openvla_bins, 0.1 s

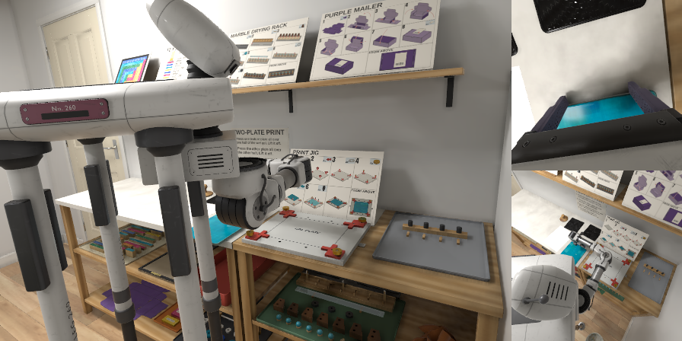R -81 191 1421, 21 87 44, 84 8 -54, 110. Base. Camera 1326, -7 -97 -23

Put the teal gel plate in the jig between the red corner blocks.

128 127 128 128 128 128 255 128 128 128
